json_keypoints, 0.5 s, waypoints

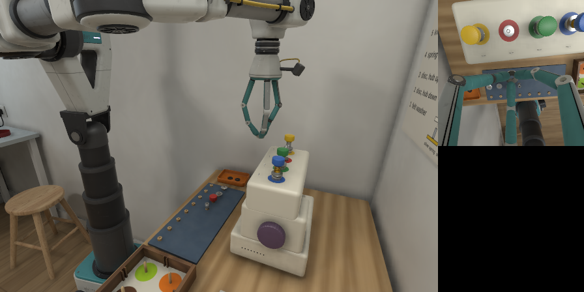R 596 -44 300, 0 0 -100, -74 -68 0, 9, tips 0 -9 199, 11 7 200, -10 6 199. Base. Camera 615 -671 500, -20 91 -36, 98 22 1
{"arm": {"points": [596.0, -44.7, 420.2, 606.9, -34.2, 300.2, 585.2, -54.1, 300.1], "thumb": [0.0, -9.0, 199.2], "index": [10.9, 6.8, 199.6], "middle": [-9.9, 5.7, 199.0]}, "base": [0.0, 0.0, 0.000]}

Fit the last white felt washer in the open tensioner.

{"arm": {"points": [667.0, -62.2, 416.3, 673.4, -54.4, 296.3, 660.2, -69.5, 296.3], "thumb": [0.0, 4.7, 194.3], "index": [-6.6, -3.8, 192.0], "middle": [6.0, -3.5, 192.0]}, "base": [-0.1, 0.0, 0.000]}
